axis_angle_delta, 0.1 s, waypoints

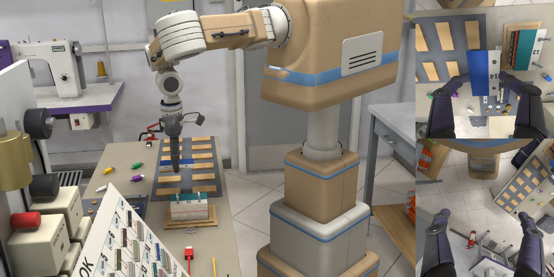R 282 31 528, 0 0 -100, 0 100 0, 126, tips 0 -74 146, 0 74 147. L 120 496 118, 1 0 -100, -82 58 -1, 50, tips 0 33 145, 0 -33 146. Base. Camera -804 1058 623, 75 -55 -38, -61 -79 -6

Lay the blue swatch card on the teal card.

right position: 0.0 0.0 0.0; rotation: 0.76 -0.65 -0.04 0.1
left position: -9.4 3.3 -0.5; rotation: -0.15 0.95 0.28 0.2; gripper: 3.6; thumb: 0.0 -1.6 -0.4; index: 0.0 2.6 -0.7
base: 0.0 0.0 0.0
